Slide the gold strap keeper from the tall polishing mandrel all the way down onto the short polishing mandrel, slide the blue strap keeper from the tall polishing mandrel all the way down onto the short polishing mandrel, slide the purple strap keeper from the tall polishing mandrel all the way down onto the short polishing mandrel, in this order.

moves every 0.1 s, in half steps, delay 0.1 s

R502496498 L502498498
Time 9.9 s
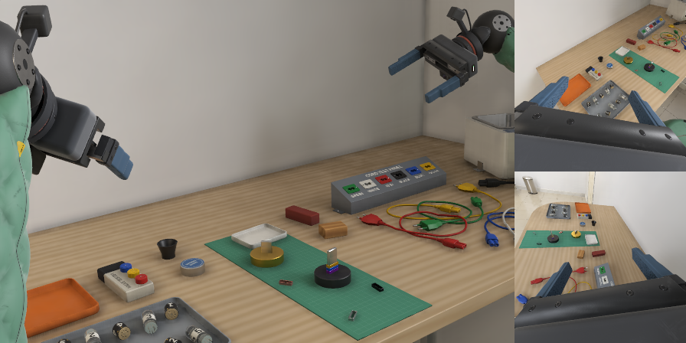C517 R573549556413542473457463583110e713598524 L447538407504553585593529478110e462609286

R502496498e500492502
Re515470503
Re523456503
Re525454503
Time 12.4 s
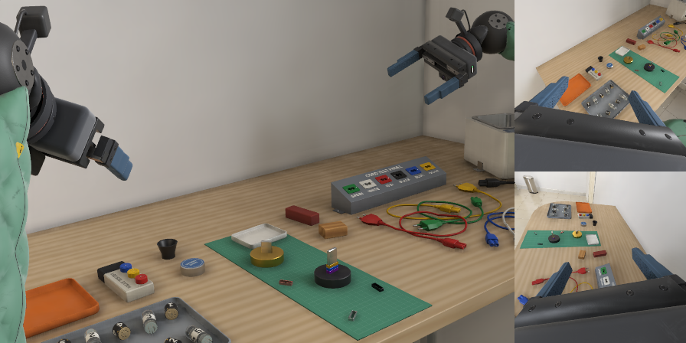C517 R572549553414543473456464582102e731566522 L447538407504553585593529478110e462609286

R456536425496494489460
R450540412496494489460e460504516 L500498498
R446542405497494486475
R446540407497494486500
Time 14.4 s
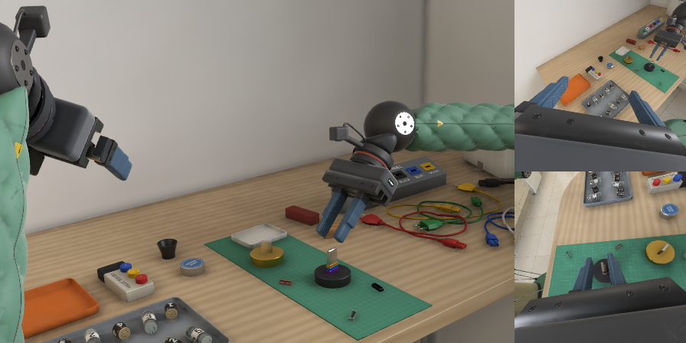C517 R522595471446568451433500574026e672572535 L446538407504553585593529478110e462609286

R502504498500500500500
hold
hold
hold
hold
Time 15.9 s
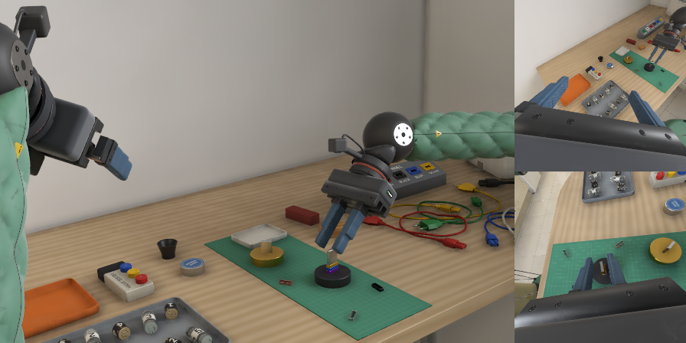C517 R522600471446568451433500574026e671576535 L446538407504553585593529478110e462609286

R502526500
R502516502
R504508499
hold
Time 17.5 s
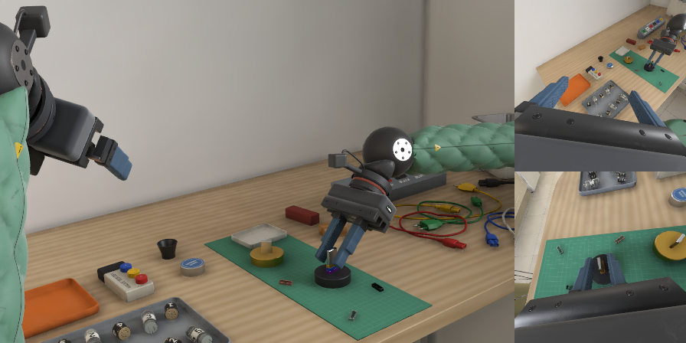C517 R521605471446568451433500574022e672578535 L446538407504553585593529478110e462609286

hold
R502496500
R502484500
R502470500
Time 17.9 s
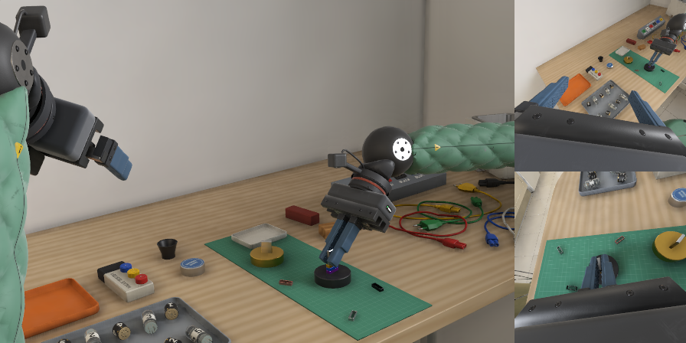C517 R521604471446568451433500574007e671577535 L446538407504553585593529478110e462609286

R504456499e492484502
R502450502e490478502
R495450507500504500500
R486462513500510500500
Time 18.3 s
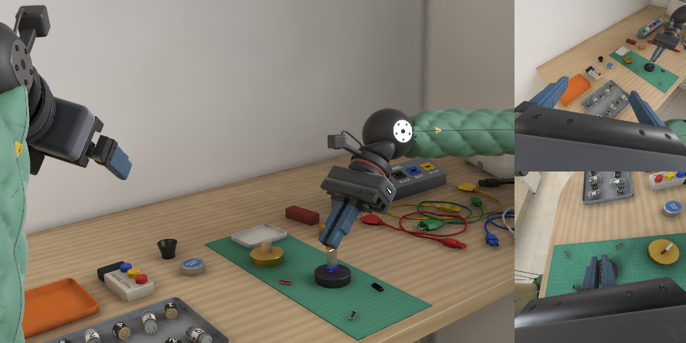C517 R521595471445568452434500575007e671572535 L447538407504553585593529478110e462609286

R477476519500522500500
R472490524500530500500
R467498529500534502500
R464500534500536502500
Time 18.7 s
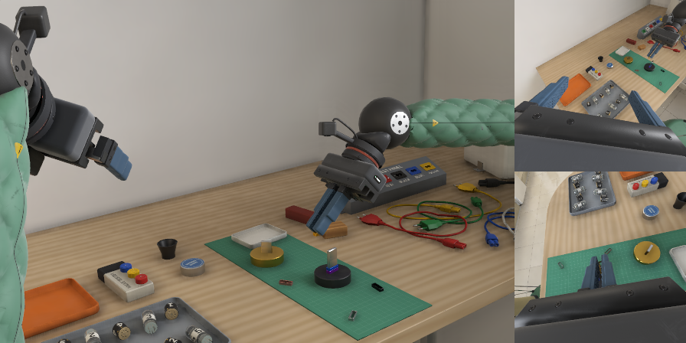C517 R516592476438568461447500585007e669570535 L446538407504553585593529478110e462609286

R464504532500536500500
R462502534500536500500e467486499
R462502534500538500500e467490499
R464502534500538502500e467494499
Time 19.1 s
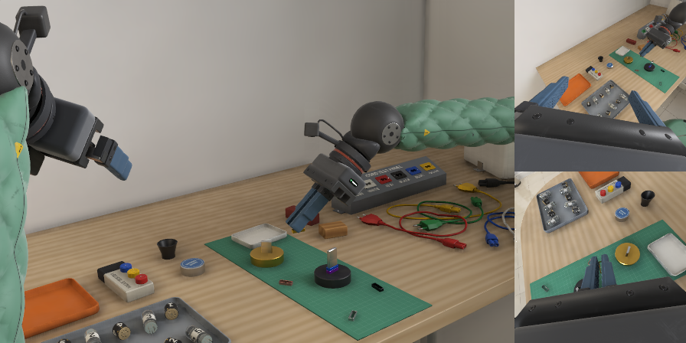C517 R507593483430568478471501596007e665566535 L446538407504553585593529478110e462609286

R466504533500536502500
R466504535500536500500
R469498531500536500500
R477504525502534500500
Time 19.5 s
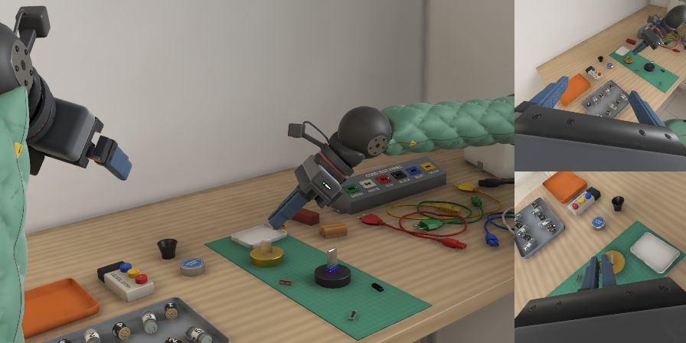C517 R499594490427568497497501600007e659565535 L446538407504553585593529478110e461609286

R482512522502528500500
R483520518502524500500
R490524512500518500500
R497522505500512502500
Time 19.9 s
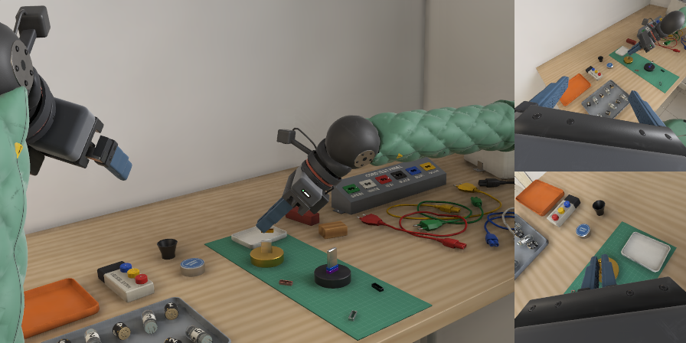C517 R495598495428568512517500599007e652567534 L446538407504553585593529478110e461609286

R502516502e487510497
R502504500500502500500
hold
hold
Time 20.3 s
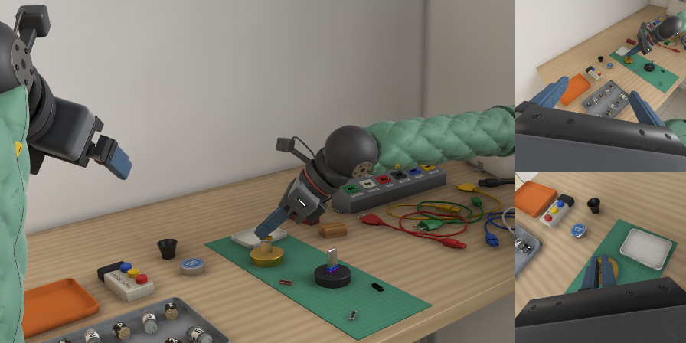C517 R494601495428568515521500598007e651568534 L447538407504553585593529478110e462608286

hold
hold
R504500499500496500500
R504502499500494500500
R504504501
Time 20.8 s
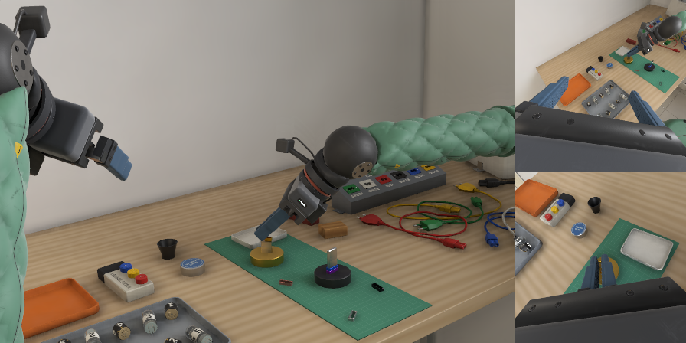C517 R494601495428568514519500598007e651568534 L446538407504553585593529478110e462608286

R504506499500498500500
R502512500
R502516500
R502516500
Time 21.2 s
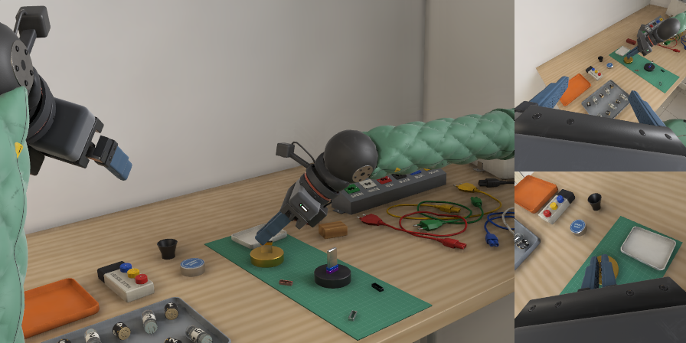C517 R494604495428568513518500598007e652569534 L446538407504553585593529478110e462608286

R504516499
R504512499
hold
R502500500
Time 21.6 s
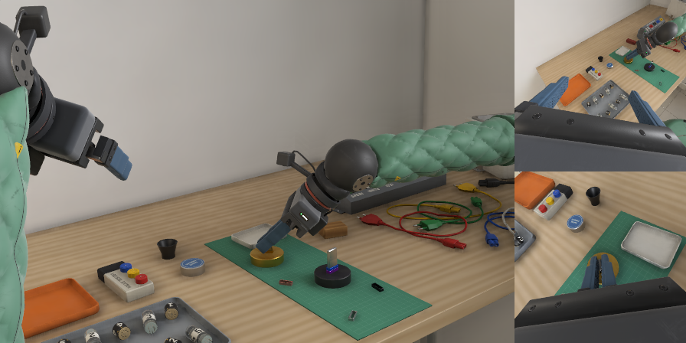C517 R494607495428568513518500598007e652572534 L447538407504553585593529478110e462608286

hold
hold
R502498500500500500519
hold
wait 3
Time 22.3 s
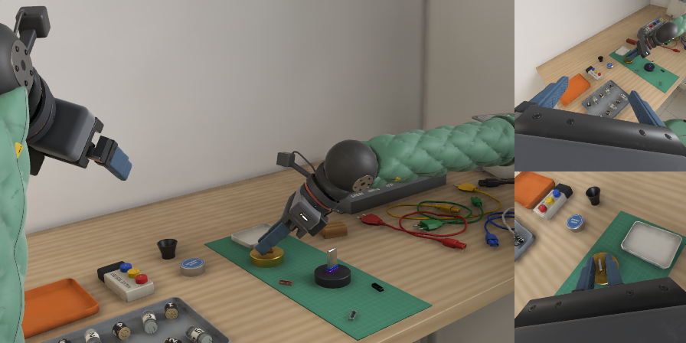C517 R494608495428568513518500598026e652572534 L446538407504553585593529478110e462608286

hold
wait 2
R502484500
R504468499
R505446497e494476501
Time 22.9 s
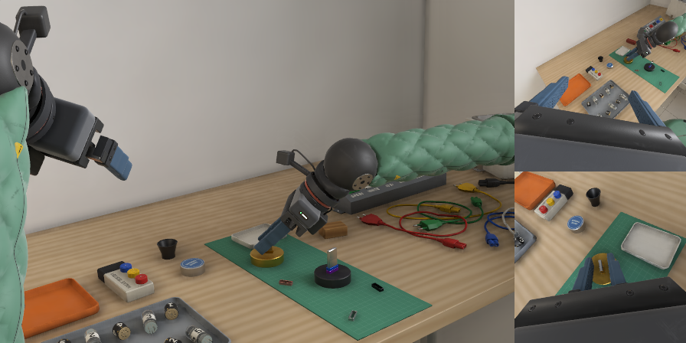C517 R494606495428568513518500598026e652572534 L446538407504553585593529478110e462608286

R509438494500498500500e498468502
R518448486500486500500e509474502
R526470476500474500500e526488505
R535484470500466502500
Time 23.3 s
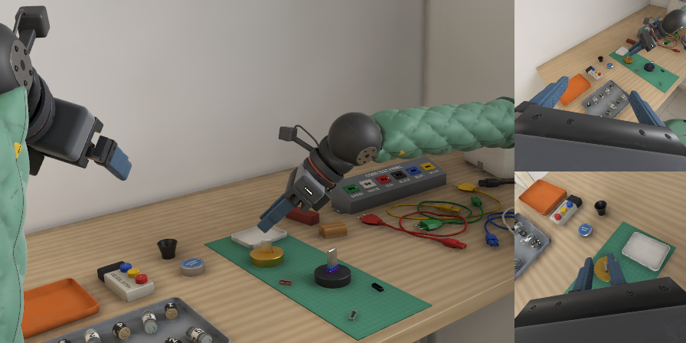C517 R497595493428569508511500599026e653565534 L446538407504553585593529478110e462608286

R540490467500464502500
R541492463500464500500
R543492463500464500500
R543492463498464500500
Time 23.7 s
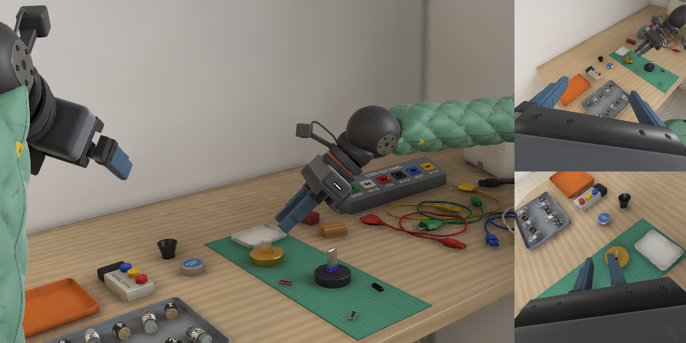C517 R504594486428568490486500599026e662565535 L447538407504553585593529478110e462608286

R545492462498462500500e525502501
R545494462500462500500
R544494465500462500500
R540494467500462500500
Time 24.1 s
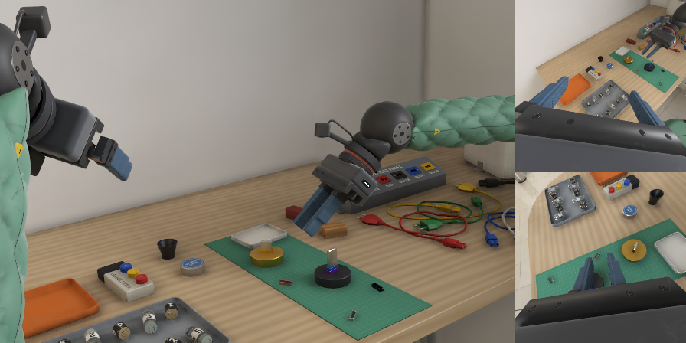C517 R513593478433568471460499592026e669564535 L447538407504553585593529478110e462609286

R535496472500464500500
R530502478500470498500
R527508480498476498500
R520514486498482500500
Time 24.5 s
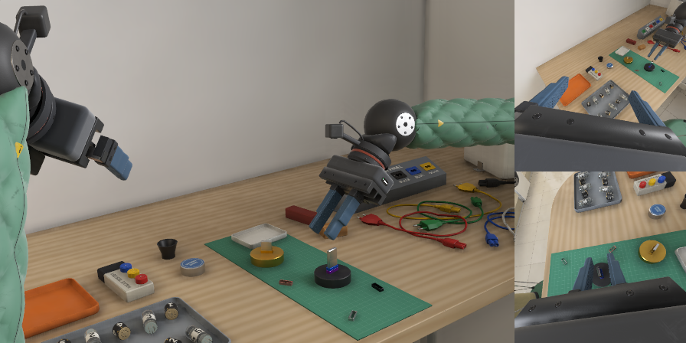C517 R520593472442568456439500579026e671568535 L446538407504553585593529478110e462609286

R511514494500488500500
R505508497500492500500
R502502500
R502500500500500500500
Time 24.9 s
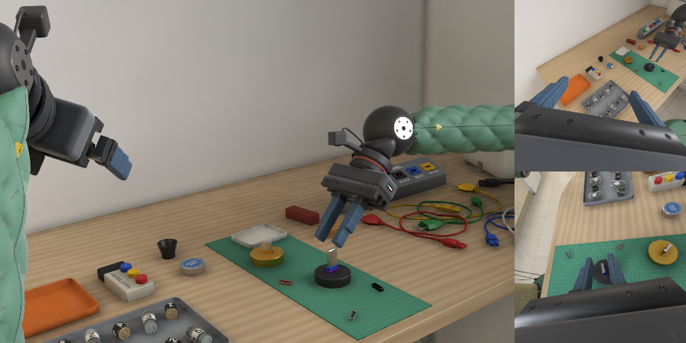C517 R522596471446568451433500574026e671571535 L446538407504553585593529478110e462609286

hold
hold
hold
R502512502
R502528502
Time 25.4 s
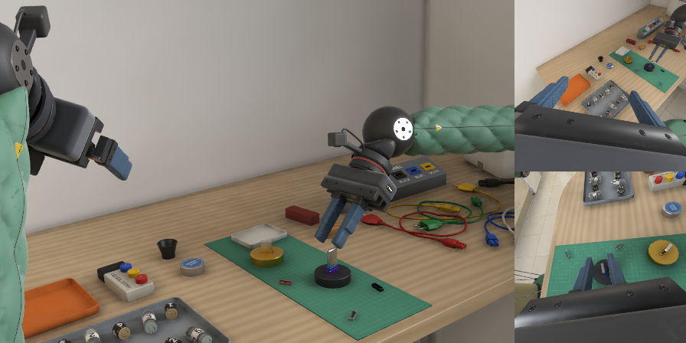C517 R522596471446568451433500574026e671572535 L446538407504553585593529478110e462609286

R502538500e496516499
R502536500
R502526500
R504520499
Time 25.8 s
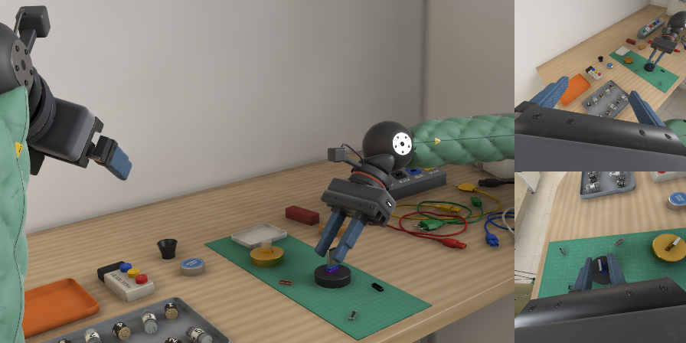C517 R521604471446568451433500574026e672574535 L446538407504553585593529478110e462609286

hold
hold
hold
R502498500500502500480
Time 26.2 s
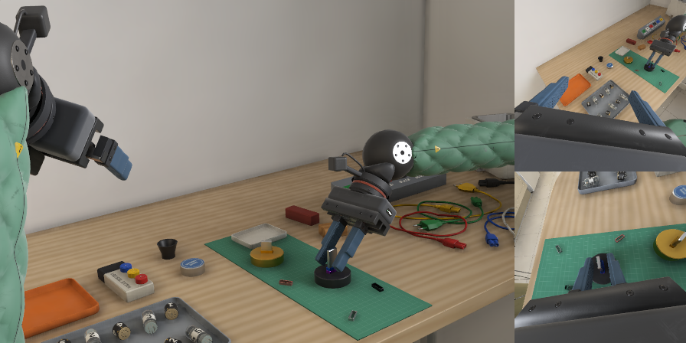C517 R522606471446568451433500574026e672575535 L446538407504553585593529478110e462609286

hold
hold
hold
hold
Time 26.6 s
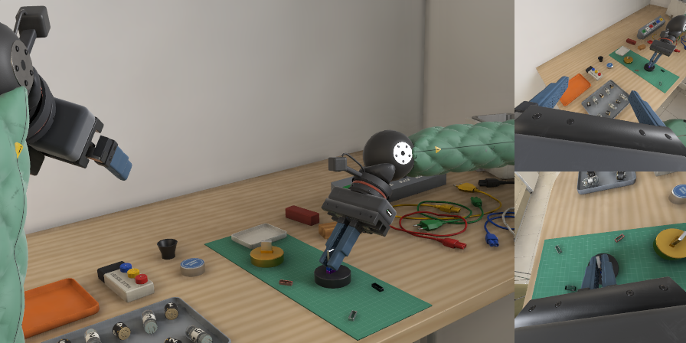C517 R521606471445568451434500575007e672575535 L446538407504553585593529478110e462609286

hold
R502490500
R502476500
R504462499
R504452499
R500450502
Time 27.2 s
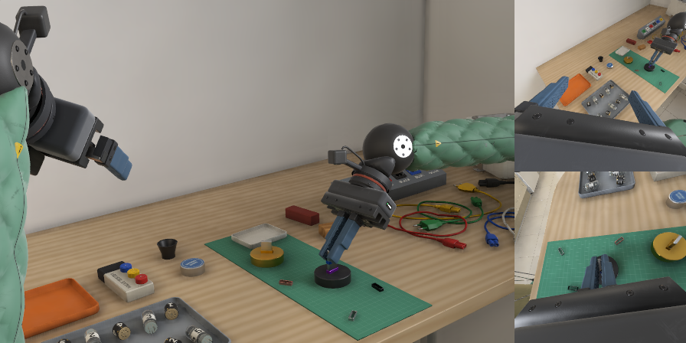C517 R521602471445568451434500575007e672573535 L446538407504553585593529478110e462609286

R493448507500502500500
R486460513500510500500
R478478521500522502500
R471492526500530502500
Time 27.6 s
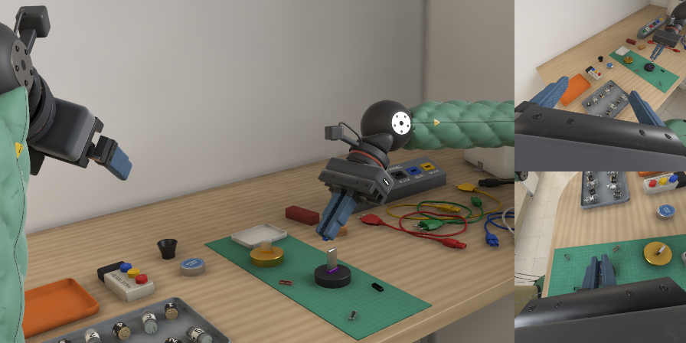C517 R520593472444568453436500577007e670569535 L446538407504553585593529478110e462609286

R466500531500536500500e484480501
R462502534500536500500e478482500
R462502534500536502500e473484499
R462502534500536500500e469490498 Le500506510
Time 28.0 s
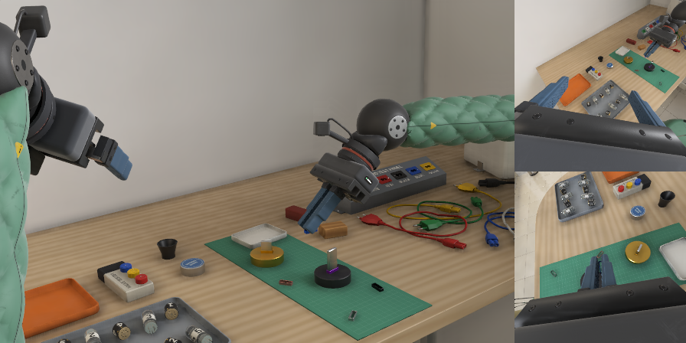C517 R512593479434568468457500590007e668565535 L446538407504553585593529478110e462609286

R462500534500538500500e463494497
R462502536500538500500e458496496
R464504536500536502500e458500496
R468504533500536502500
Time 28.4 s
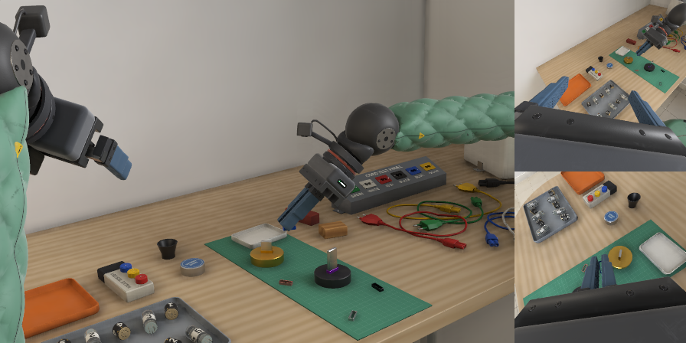C517 R503594486428568486482501598007e662562535 L446538407504553585593529478110e462609286

R475504528502536500500
R478506523502532500500
R482514520500526500500
R485522515500520500500
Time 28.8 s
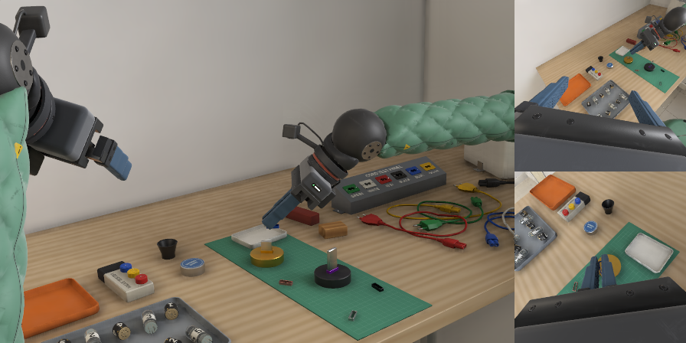C517 R497595493427568505507500600007e655562535 L446538407504553585593529478110e461609287

R492524512500514500500
R499520504500510500500
R502510500
hold
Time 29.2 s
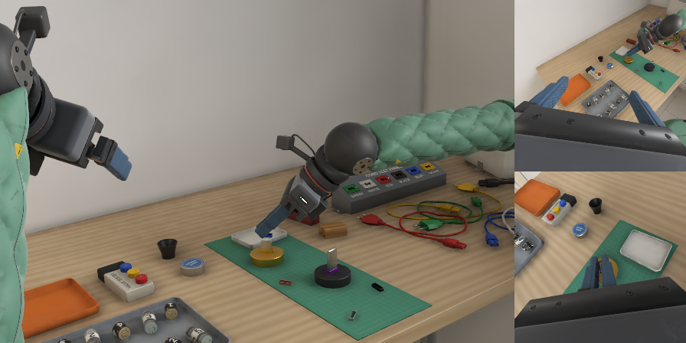C517 R494601495428568513519501598007e652566534 L446538407504553585593529478110e461609287

hold
hold
R504500499500498502500
R504502499
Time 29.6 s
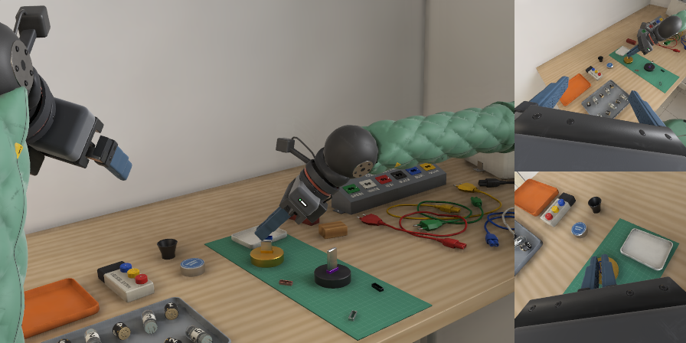C517 R494601495428568514519500598007e651566534 L446538407504553585593529478110e461609287

R504506501500498500500
R502506500
R502508500
R502510500
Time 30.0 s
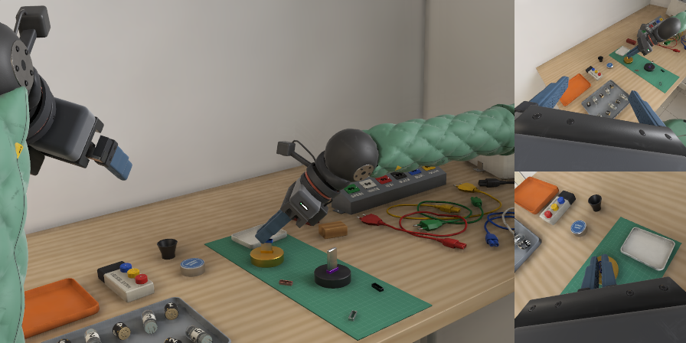C517 R494603495428568513518500598007e652567534 L446538407504553585593529478110e461609287

R504512499e491506498
R504512499
R502506500
R502506500
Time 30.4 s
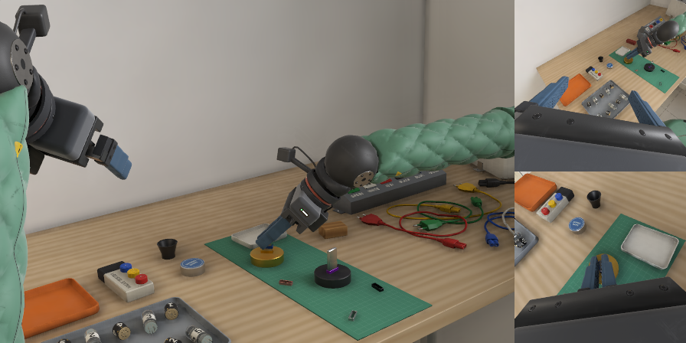C517 R494606495428568513518500598007e652568534 L446538407504553585593529478110e462609286

hold
hold
R504498499500500500519
hold
hold
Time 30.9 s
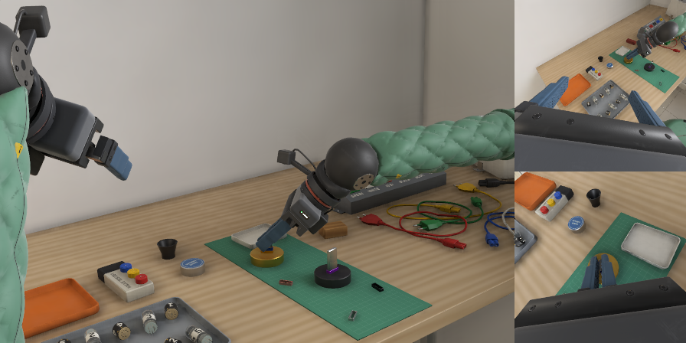C517 R494606495428568513518500598007e652568534 L446538407504553585593529478110e462609286

hold
R502496500
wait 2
R502484500
R504468499
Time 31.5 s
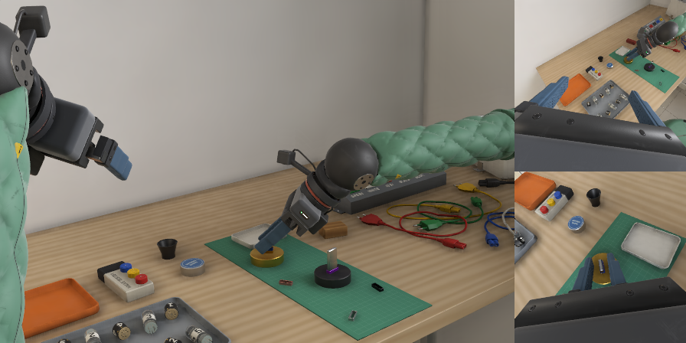C517 R494606495428568513518500598026e652568534 L446538407504553585593529478110e462609286

R507448496
R513440491500498500500e498472500
R519454484500486500500e513474503
R526472478500474500500
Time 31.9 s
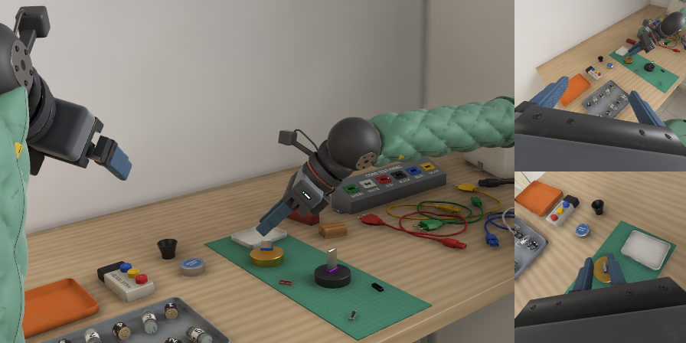C517 R496596494428568512516500599026e652564534 L446538407504553585593529478110e462609286

R535490472500466500500
R538488468500462502500
R541494463500462500500
R543494463500464500500
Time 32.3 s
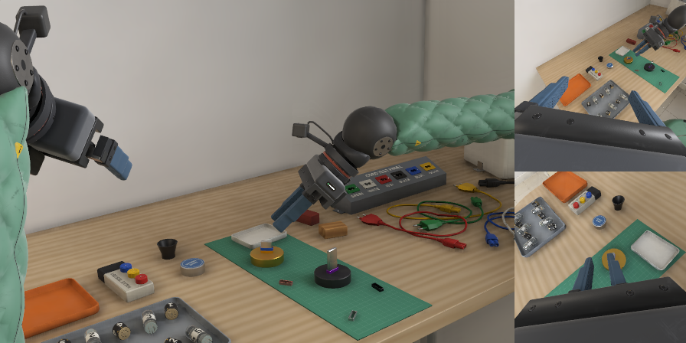C517 R503594488427568494491500600026e660561535 L447538407504553585593529478110e461609287

R543494463500464500500e527502503
R543494463500462500500e527504503
R544492465498464500500e523510501
R544494465498464500500
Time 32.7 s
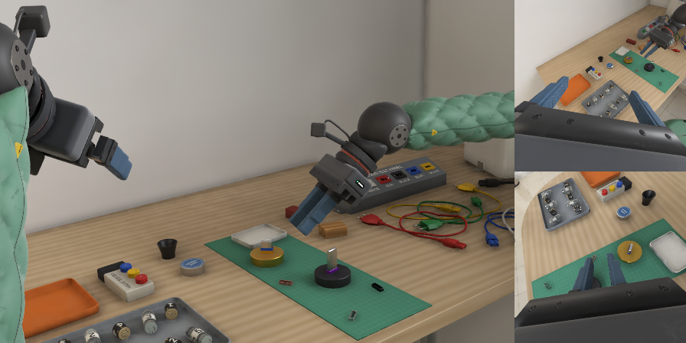C517 R511593479431568475465499594026e667561535 L446538407504553585593529478110e462609286

R538494468500464500500
R535496472500464500500
R530504478500470500500
R527508480500476500500
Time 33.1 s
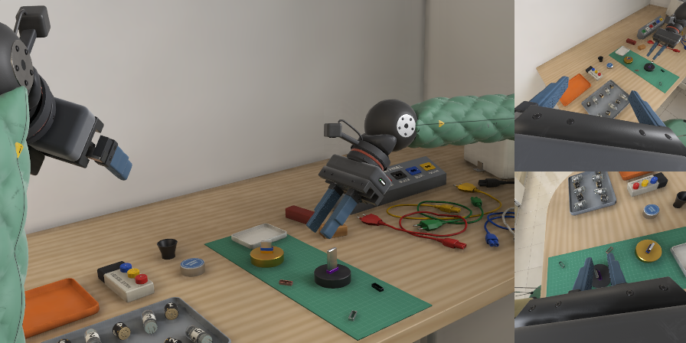C517 R519593473440568457441499581026e672565536 L446538407504553585593529478110e462609286

R518512486500482500500
R511514494500488500500
R505508497500494498500
R504502499
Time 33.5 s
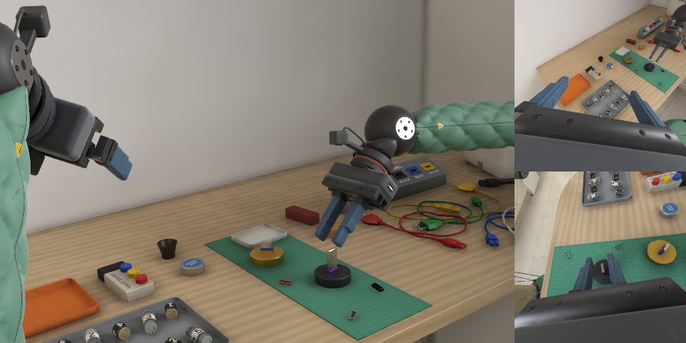C517 R522596471445568452434500575026e672568535 L446538407504553585593529478110e462609286

R502498500
hold
hold
R502514500
R500532500
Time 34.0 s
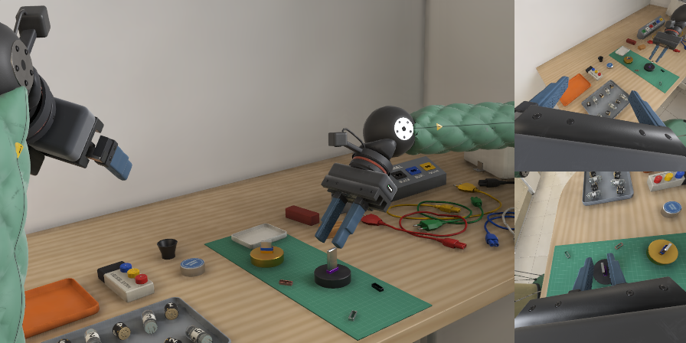C517 R522596471445568452434500575026e672568535 L447538407504553585593529478110e462609286

R502542500e496522499
R502542502e496518499
R502534502500500502500
R502522500
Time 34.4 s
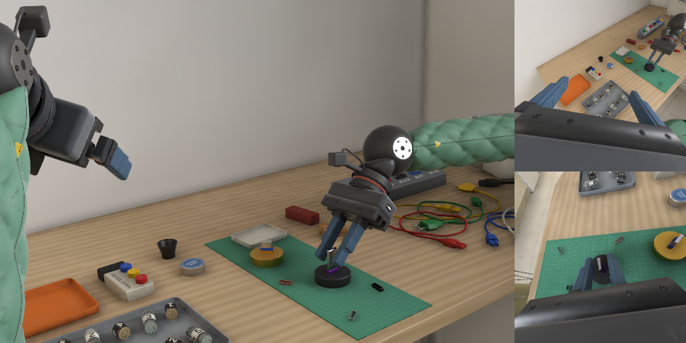C517 R521606471445568451433500575026e672572535 L446538407504553585593529478110e462609286

R504508499
hold
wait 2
R502498500500500500480
hold
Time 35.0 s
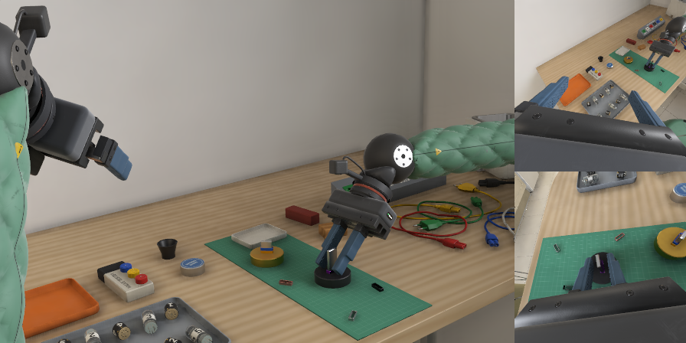C517 R521608471445568451433500575026e672573535 L446538407504553585593529478110e462609286

hold
hold
hold
hold
R502488500
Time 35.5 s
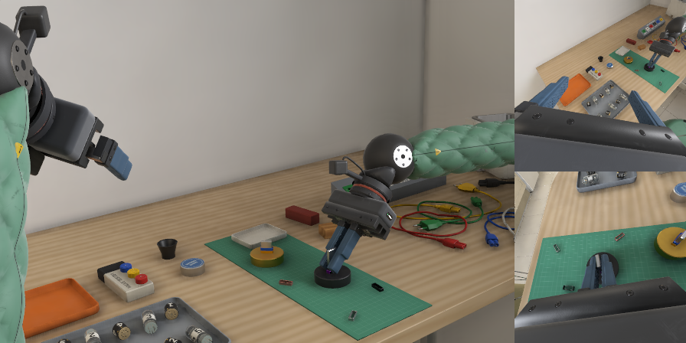C517 R521608471445568451433500575007e672573535 L446538407504553585593529478110e462609286

R502476500
R502462500
R504452499
R500446502
